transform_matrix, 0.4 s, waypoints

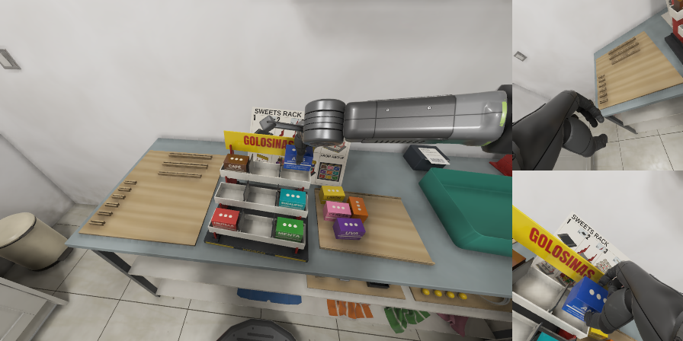R 532 -76 274, 19 -1 -98, 98 -8 19, 28, tips 15 16 124, 15 74 125, 6 44 63, -10 42 56, -22 42 51. L 167 481 291, 0 0 -100, -96 -29 0, 18, tips 13 -29 124, 21 -62 125, 4 -62 125, -10 -40 66, -22 -39 60. Base. Camera 86 9 609, 73 7 -68, 9 -100 0
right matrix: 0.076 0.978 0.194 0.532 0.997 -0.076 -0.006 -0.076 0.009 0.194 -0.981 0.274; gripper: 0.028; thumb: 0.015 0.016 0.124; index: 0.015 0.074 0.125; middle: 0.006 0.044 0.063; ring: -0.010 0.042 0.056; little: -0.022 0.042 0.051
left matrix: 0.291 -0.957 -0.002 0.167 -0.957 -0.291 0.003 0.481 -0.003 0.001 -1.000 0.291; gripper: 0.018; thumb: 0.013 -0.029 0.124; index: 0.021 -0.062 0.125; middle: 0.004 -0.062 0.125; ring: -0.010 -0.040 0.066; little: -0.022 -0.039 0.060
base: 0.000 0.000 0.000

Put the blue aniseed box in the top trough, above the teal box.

right matrix: 0.093 0.977 0.194 0.536 0.995 -0.095 -0.002 -0.077 0.017 0.193 -0.981 0.243; gripper: 0.013; thumb: 0.016 0.040 0.119; index: 0.017 0.051 0.119; ring: -0.010 0.043 0.056
left matrix: 0.292 -0.957 -0.001 0.167 -0.957 -0.292 0.003 0.480 -0.003 0.000 -1.000 0.291; thumb: 0.014 -0.029 0.125; middle: 0.005 -0.062 0.125; ring: -0.010 -0.040 0.067; little: -0.021 -0.039 0.060
